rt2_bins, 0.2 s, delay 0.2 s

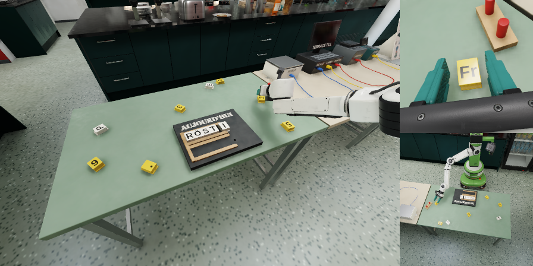R 961 -491 56, 65 -48 -59, -59 -81 0, 52. Base. Head -29 47. Camera 512 156 495, 60 -33 -73, -48 -87 0

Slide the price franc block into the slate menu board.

0 132 126 115 128 128 128 115 128 128 128 128 128
